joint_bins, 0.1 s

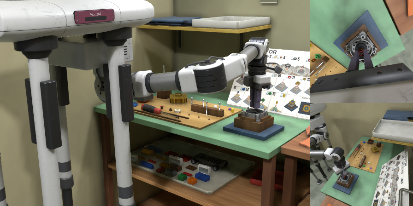R joints 85 99 -82 92 -81 98 -142, 664 -328 886, -1 0 -100, -48 -88 0, 15. Torso joints 520. Base. Camera -696 -983 1309, 73 62 -27, 64 -77 -2

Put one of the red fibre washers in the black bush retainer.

128 127 127 128 127 127 128 21 128 128 128 128
